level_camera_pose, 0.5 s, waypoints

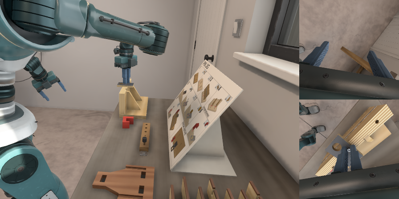R -101 264 896, 1 100 0, 58 0 81, 8. L -495 379 974, 24 87 44, 80 -43 42, 88. Base. Camera 1240, 2 37 93, 100 -5 0
R475566474501600500558500581008 L376595494524587544580457542088 B500500500

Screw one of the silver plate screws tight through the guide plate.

R475566474500600500559500581023
